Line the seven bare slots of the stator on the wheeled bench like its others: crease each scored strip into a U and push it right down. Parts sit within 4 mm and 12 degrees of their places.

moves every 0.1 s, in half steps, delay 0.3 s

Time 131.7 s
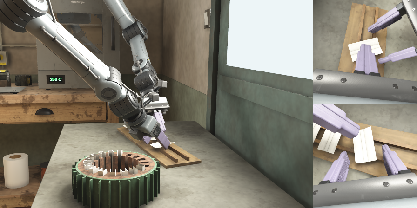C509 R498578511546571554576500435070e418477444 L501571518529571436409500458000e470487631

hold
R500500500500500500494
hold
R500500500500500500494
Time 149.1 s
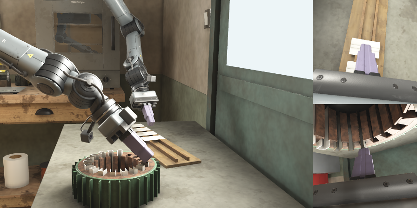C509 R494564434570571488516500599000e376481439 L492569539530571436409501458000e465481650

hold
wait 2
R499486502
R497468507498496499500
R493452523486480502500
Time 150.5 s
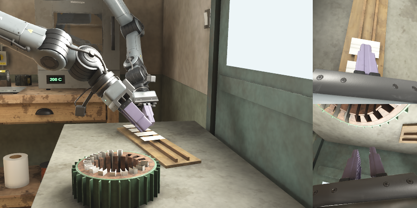C509 R491548450569572496470535589029e373472431 L492569539530571436409501458000e465481650

R498498570456442499500
R499502572457442497500
R497504572457442497500
R497508572457442497500
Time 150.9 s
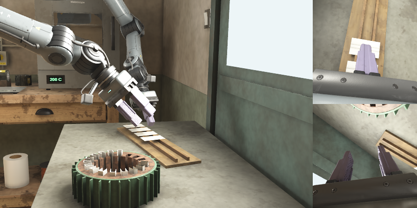C509 R490546466569572502437559551053e376472429 L492569539530571436409501458000e465481650

R500508571456442495500
R499510572457442493500
R497512572457442493500e535510510
R498516570458442491500
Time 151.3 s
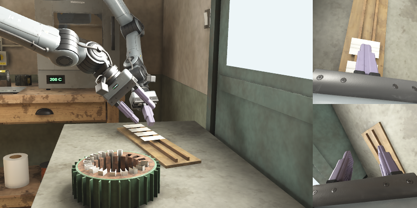C509 R489547482568573508427569498053e381474431 L492569539530571436409501458000e465481650

R501516569456440490500
R498520570456442490500
R499522568459442489500
R497524567459442487500
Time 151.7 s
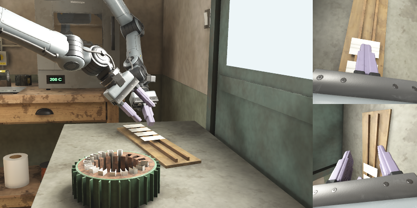C509 R489550498568572515444563446053e389477434 L492569539530571436409501458000e465481650

R498526565459442485500
R499532564459442485500
R500536562459442483500
R500542555460446481500
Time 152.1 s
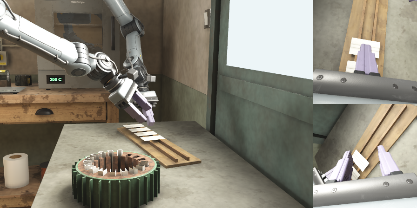C509 R488555513566572521482543411053e397480438 L492569539530571436409501458000e465481650

R498546546466452484500
R498542528478468490500
R498532513489484495500
R497520505
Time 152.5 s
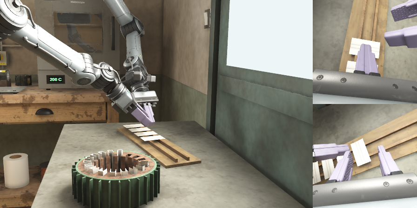C509 R488563526565571527527512404053e407483445 L492569539530571436409501458000e465481650

hold
R501500498
hold
hold
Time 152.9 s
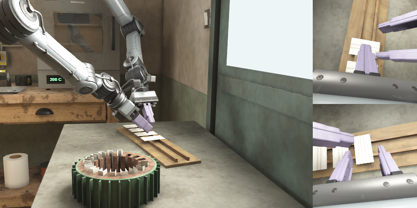C509 R488570531564570530542500409053e411484449 L492569539530571436409501458000e465481650

hold
R499518506 L505514494499500502500
R498536513499500502500 L510526487
R497536512 L514528480
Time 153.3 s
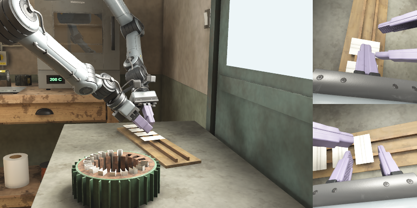C509 R488570531564570530542500409053e411484449 L492569539530571436409501458000e465481650

R498530504500500500495 L511526476
R499520497 L508520479
R500512500 L506512487
R499506502
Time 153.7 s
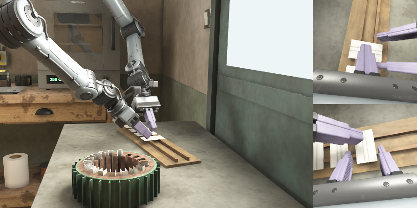C509 R487577533564571530542500409053e412487453 L494574536529571436409500458000e466483646

hold
hold
R500500500500500500494
L500500500
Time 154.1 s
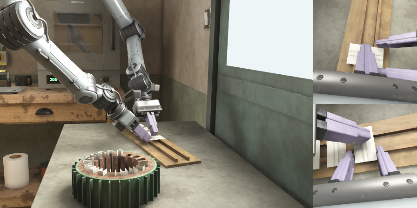C509 R487579532564571530542500409048e412488455 L495576534529571436409500458000e466485642

R500500500500500500494
hold
R502500501 L501502498
R504500502 L502504496
R505500503 L502506496
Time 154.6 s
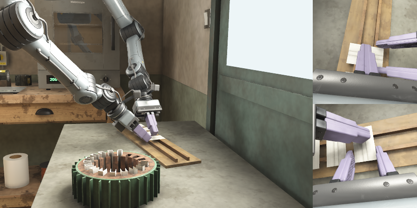C509 R487579532564571530542500409045e412488455 L495576534529571436409500458000e466485642

L500506500
R502498501 L500506500
R502496501 L500508500
R503494499
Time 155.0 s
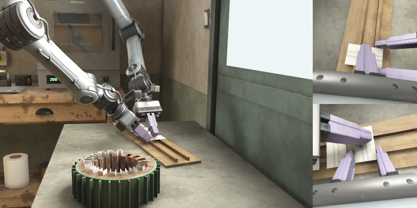C509 R488579533564571530542500409045e412488455 L495577533529571436409500458000e466485641

R501494498
R501496498
R501500498500500500494
hold
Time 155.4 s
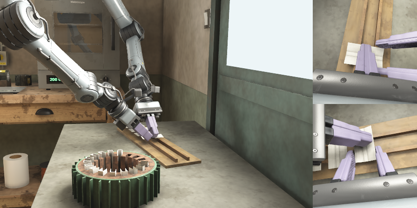C509 R488578533564571530542500409043e412487455 L495578533529571436409500458000e465486641

R501504498498500499494
R501508498
R501512498
R501514498499500502494
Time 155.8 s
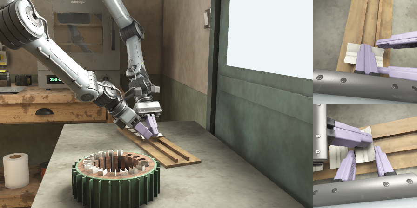C509 R488577533564571530542500409041e412487454 L495578533529571436409500458000e465486641

R501508503
R501508503500500500495
R499506502
hold
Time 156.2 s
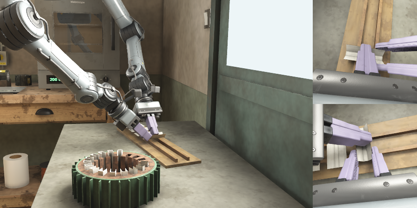C509 R488579533564571529542500409030e412488455 L495578533530570435409500458000e466486641

hold
R499504502 L497494501
R499504502499500502504 L496484503
R499504502499500502504 L498472504
R502500501500500500504 L499466506
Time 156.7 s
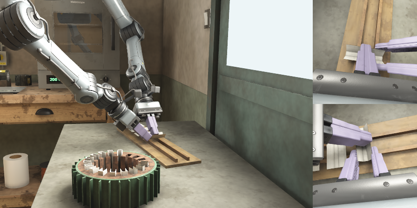C509 R488579533564571529542500409029e412488455 L495578533530570435409500458000e466486641

R502500501500500500504 L496472514
R500500500500500500504 L488482525
R498500499500500500504 L479488543
R498500499500500500504 L473492556
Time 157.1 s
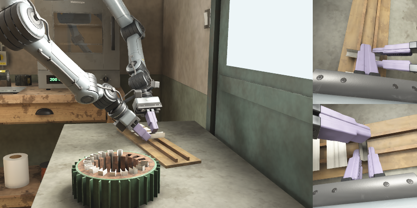C509 R488579533564571529542500409017e412488456 L495572534529571436409500458000e466484644

L471496561
R502502501500500500504 L474500561
L479500550
R500502500 L486500535
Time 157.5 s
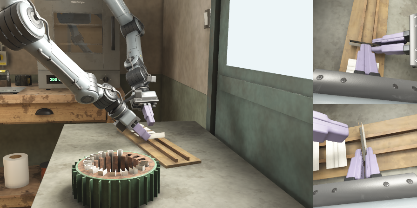C509 R488579533564571529542500409010e412488455 L491569542529571436409500458000e465480653

L492502516
hold
L500500500
hold
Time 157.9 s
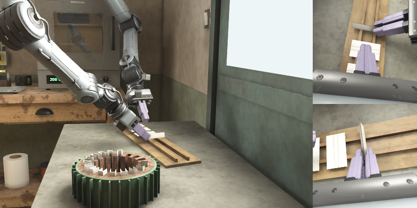C509 R488579533564571529542500409010e412488456 L486569553529571436409500458000e462475661

hold
hold
R499486497500500500507
R498464495502502501500
R500436482509510504500
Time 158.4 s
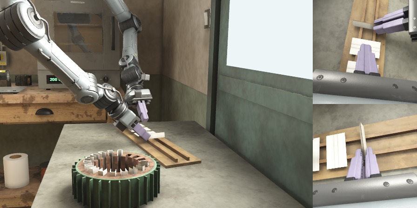C509 R488579533564571529542500409010e412488456 L485569554529571436409500458000e462475661

R499418464518522509500
R496420447532536513500
R492432438541548517500
R491446436544554519500
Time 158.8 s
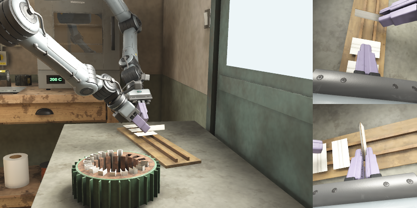C509 R488569530564571529536505407010e411485450 L485569554529571436409500458000e462475661

R491456434546556520500
R492466432547556518500
R493472430545556517500e456472466
R491476430545554517500e460470468
